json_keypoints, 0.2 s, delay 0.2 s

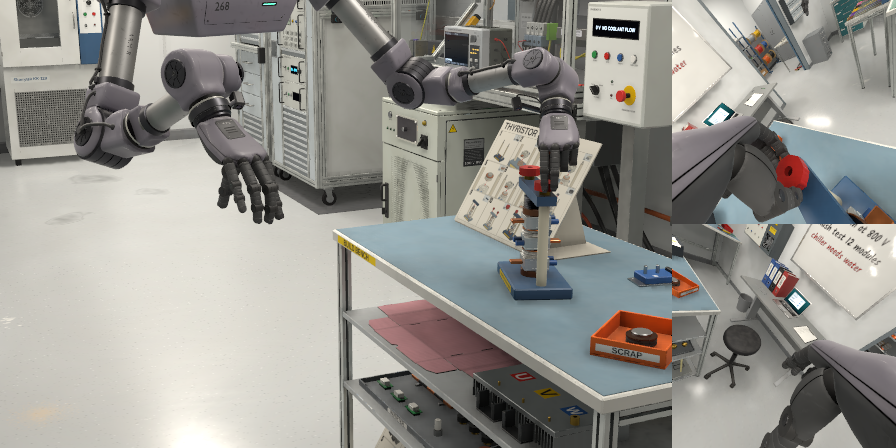R 502 -368 313, 0 0 -100, 100 0 0, 96, tips 15 -12 123, 26 105 124, 5 106 125, -16 106 122, -40 102 103. L 562 363 240, 2 0 -100, -57 82 -1, 31, tips 17 -22 124, 23 -71 126, 5 -65 125, -12 -43 56, -28 -40 51. Base. Camera 1614 -1287 657, -69 68 -25, 71 71 -1
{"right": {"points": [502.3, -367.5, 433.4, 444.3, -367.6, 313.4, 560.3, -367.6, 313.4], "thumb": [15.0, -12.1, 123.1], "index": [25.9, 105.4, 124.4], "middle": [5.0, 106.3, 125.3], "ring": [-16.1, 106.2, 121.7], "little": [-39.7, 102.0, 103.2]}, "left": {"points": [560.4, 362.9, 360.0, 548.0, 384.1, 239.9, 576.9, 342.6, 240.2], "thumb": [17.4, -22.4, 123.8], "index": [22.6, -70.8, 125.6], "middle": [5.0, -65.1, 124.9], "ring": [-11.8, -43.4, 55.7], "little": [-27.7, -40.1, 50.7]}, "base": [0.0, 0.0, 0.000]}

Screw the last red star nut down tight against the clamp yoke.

{"right": {"points": [502.4, -367.3, 433.4, 444.4, -367.4, 313.4, 560.4, -367.4, 313.4]}, "left": {"points": [560.6, 363.0, 360.1, 548.2, 384.8, 240.0, 577.0, 342.3, 240.3], "thumb": [17.3, -21.9, 124.0], "index": [22.6, -71.6, 125.5], "middle": [5.0, -65.8, 124.8], "ring": [-11.7, -43.5, 55.7], "little": [-27.3, -39.3, 51.3]}, "base": [0.2, 0.1, 0.000]}
